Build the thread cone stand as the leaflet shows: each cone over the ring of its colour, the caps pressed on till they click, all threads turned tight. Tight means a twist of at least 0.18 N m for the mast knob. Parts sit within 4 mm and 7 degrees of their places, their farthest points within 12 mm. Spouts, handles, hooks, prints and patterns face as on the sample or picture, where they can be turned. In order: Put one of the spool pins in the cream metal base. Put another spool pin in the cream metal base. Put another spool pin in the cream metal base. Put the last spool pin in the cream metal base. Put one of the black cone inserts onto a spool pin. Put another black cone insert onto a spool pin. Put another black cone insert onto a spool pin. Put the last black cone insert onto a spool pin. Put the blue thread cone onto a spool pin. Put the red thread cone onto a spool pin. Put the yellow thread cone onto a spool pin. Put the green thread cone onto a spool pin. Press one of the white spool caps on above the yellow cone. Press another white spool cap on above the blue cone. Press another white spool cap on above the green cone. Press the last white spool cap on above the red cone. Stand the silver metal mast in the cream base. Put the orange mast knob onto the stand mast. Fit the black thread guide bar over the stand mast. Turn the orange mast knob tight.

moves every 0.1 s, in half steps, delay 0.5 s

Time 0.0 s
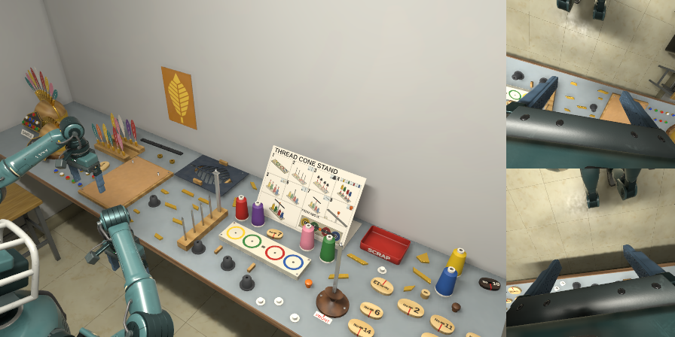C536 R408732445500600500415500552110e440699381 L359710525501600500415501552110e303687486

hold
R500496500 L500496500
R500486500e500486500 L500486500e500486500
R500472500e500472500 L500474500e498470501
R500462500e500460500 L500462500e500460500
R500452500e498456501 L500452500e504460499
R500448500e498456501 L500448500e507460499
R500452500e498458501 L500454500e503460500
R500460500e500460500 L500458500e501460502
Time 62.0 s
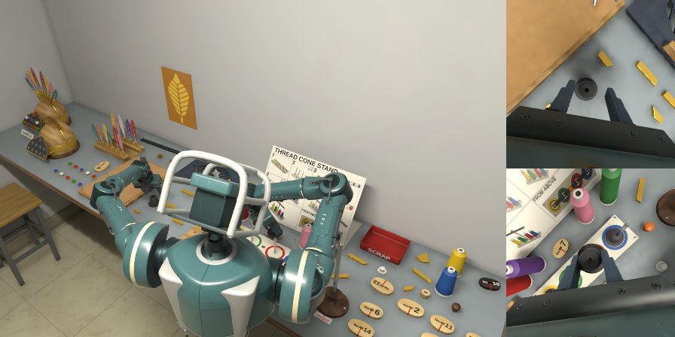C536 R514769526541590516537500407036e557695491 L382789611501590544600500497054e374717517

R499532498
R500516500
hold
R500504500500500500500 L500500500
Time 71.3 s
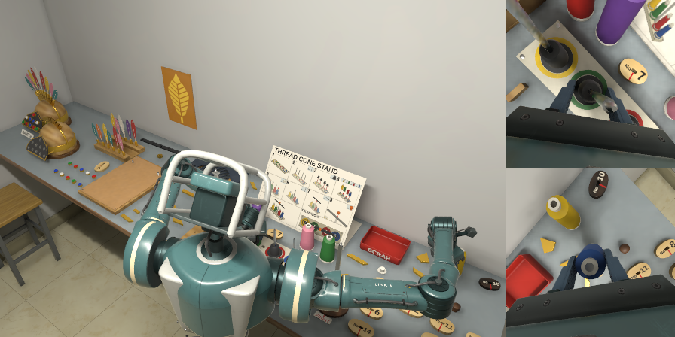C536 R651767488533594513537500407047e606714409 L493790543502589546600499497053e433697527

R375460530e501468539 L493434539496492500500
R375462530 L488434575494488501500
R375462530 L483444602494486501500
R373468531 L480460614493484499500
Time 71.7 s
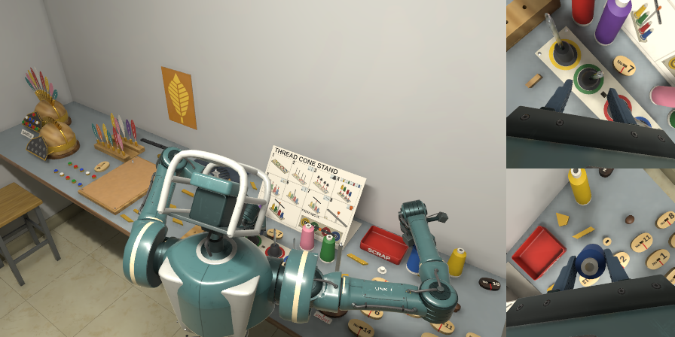C536 R626756491533593513537500407047e606713409 L493775537502589546600499497068e429686524

R373472536 L477482621493482499500
R371476537501500502500e479444593 L473498622493482499500
R371480537e468442598 L473518618493484499500
R371484537e457446603 L476534605494486501500
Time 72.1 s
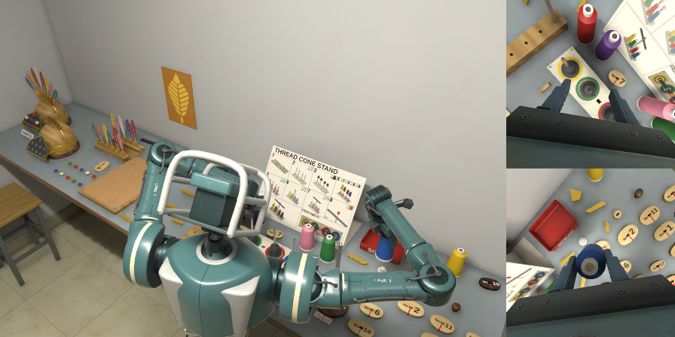C536 R599747497533594513537500407047e606706419 L490761551499591542600499505068e422683524

R370492539e446452609 L482544573496490500500
R372498538e436458610 L491544540500494500500
R374502535500500500500e429466604 L497528517
R384510532e425476592 L500510504500500500500
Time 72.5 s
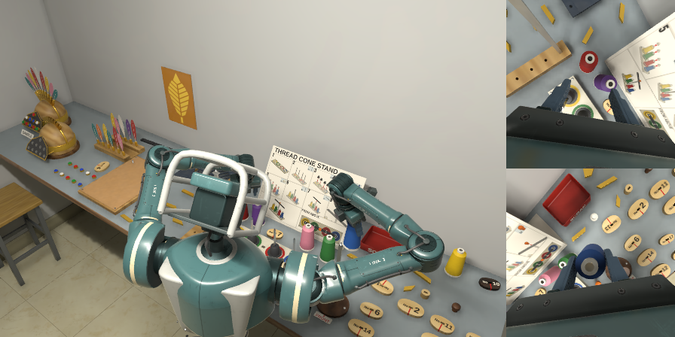C536 R572742504533594513537500407047e602695438 L484760576495593536598499518068e422690527

R409518527
R440520518
R472514507
R492504502
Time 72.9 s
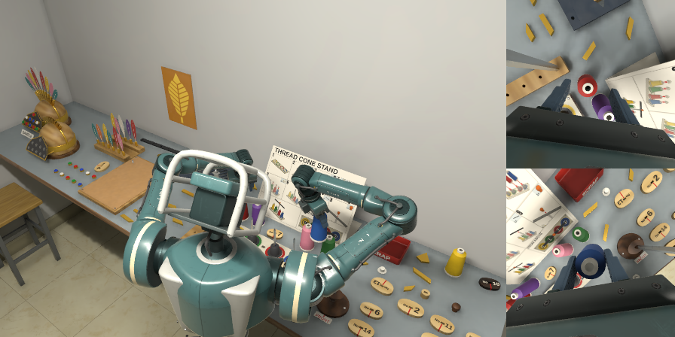C536 R545741511533594513537500407047e589685461 L482768587492594534597500523068e426698529

hold
hold
R502528499501500502500 L499520498
R502560499 L497540495
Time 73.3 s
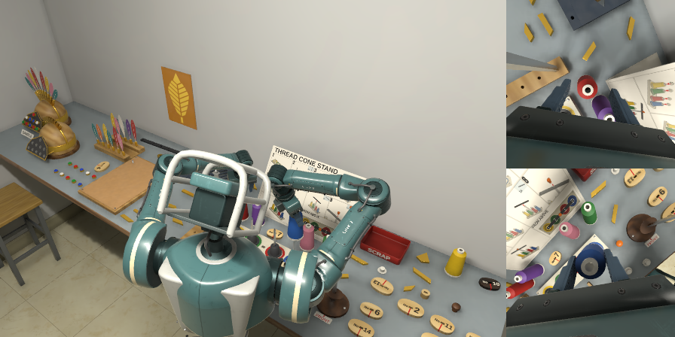C536 R531744515533594512537500407047e579684472 L482769587493594533597500523068e426698529

R502588499 L496554497
R500600500 L497556499
R500602500 L500552500
R502592499e496542520 L502542499502500499460
R502568499e495528513 L500524500502500499460
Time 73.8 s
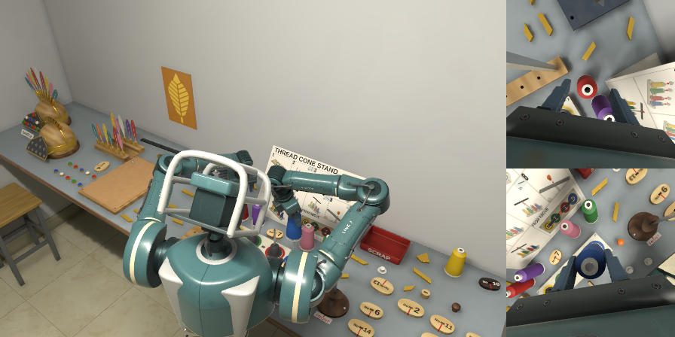C536 R531748515532594513537500407047e580687473 L482771587493594533597500523068e426700529

R500544500 L500508500500500500460
R500520500 L499500498500500500460
L500500500500500500460
R499500498 L500500500500500500490
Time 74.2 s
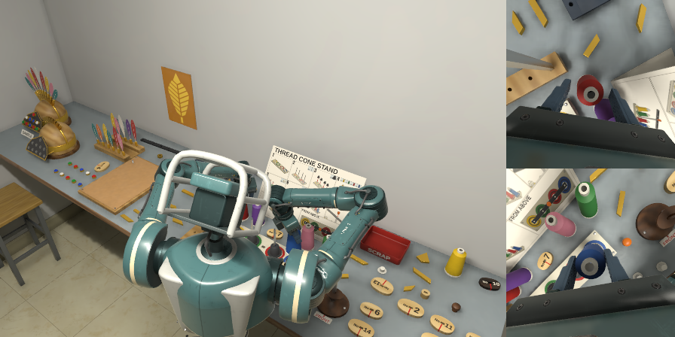C536 R531769515531594513537500407047e580697478 L481782587492594533597500523068e427705530

L500500500500500500490
L500500500500500500490
R500500500 L500500500
hold
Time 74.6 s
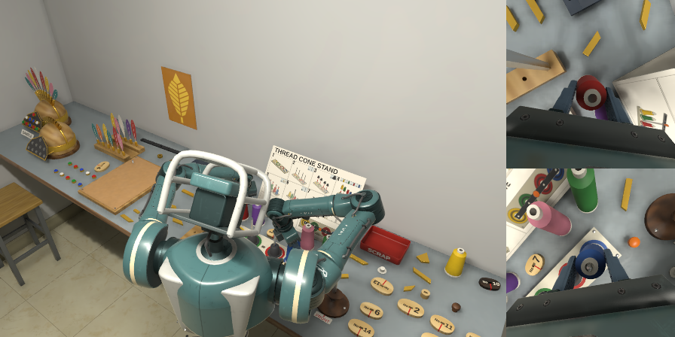C536 R531777515531594513537500407047e579700479 L481784587493594534597499522047e427706530

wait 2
R500500500500500500511 L500472500
R500496500500500500518 L499442498e496462495
R500476500 L502410490
R500452500 L506390477
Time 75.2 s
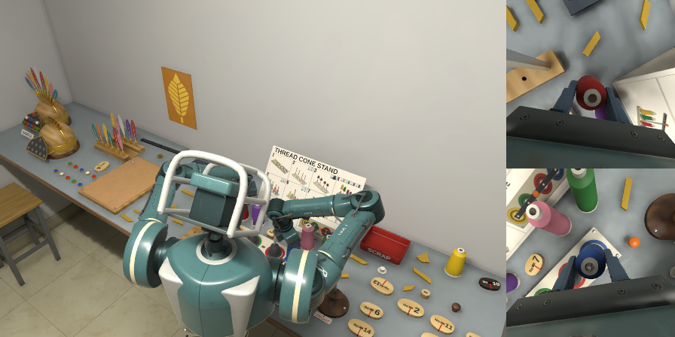C536 R531777515531594513537500407047e579700479 L481784587493594534597499523047e427706530

R500440500 L517384458
R504442498 L526392440
R527454496 L538408423
R556466491501498497503 L551424413
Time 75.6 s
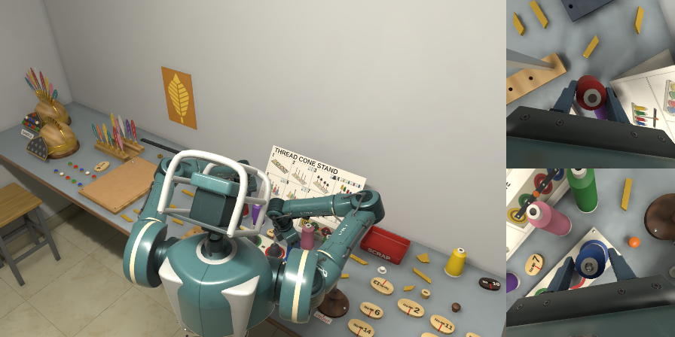C536 R531776515531594513537500407065e579699479 L481774586493594534597499523047e425699529

R588476488503496496500 L562444403
R611484486502494495500e565500415 L571462399
R624492484502494495500e564508404 L572480393
R624496486502494495500e557518403 L570492392
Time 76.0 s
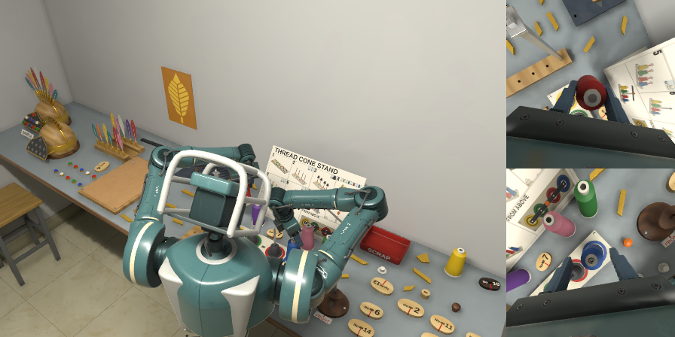C536 R533764515531594513537500407065e582694474 L487751574493594534597499523047e424686525

R625502488502494495500e549526405 L563502393
R626504489501494493500 L555508399
R625506492503494492500 L540514423
R625506492503494492500 L524516448
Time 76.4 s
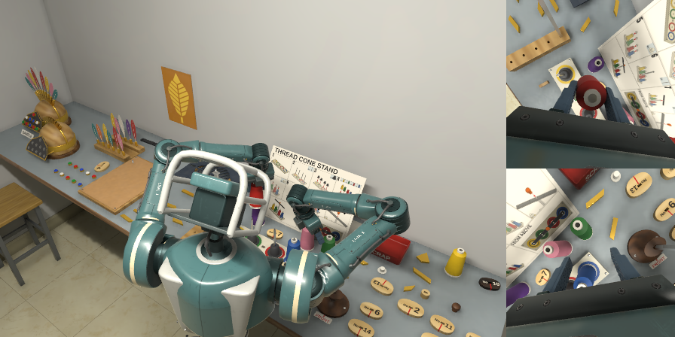C536 R555760512534593516540501409068e595694457 L501742552493594534597499523047e433678520

R625508492503492492500 L510512475
R625508492503492492500
R624510495504492494500
R624510495504494494500e502516459
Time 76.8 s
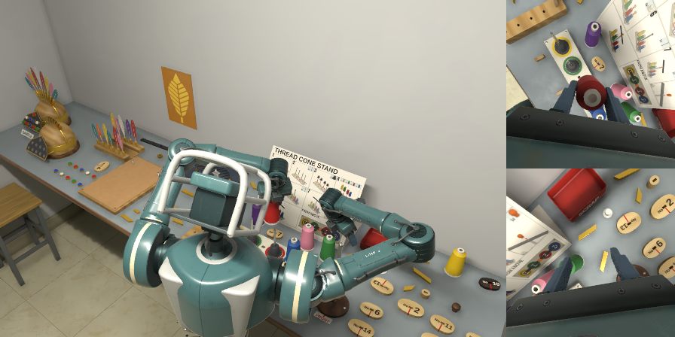C536 R582760510537591519545501411068e604700437 L513743532493594534597499523047e444675515

R627510496503494492500 L500500500e502494495
R625508497505492493500
R624510495504492494500
R625510497504494494500
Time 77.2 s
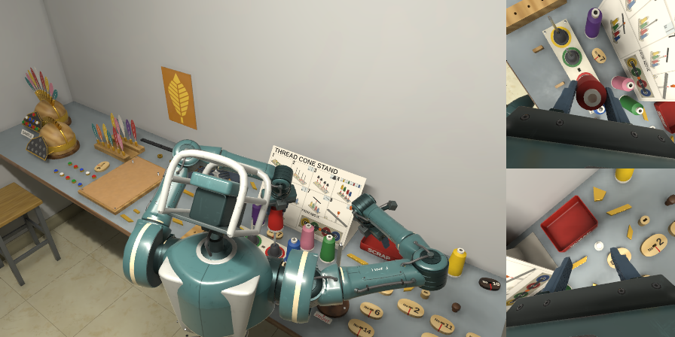C536 R609762509540589524550501413068e607708423 L514745528493594534597499523047e446676514

R624510499504494494500
R623508500505492493500
R620506499505494493500
R611506499504494494500e499492547
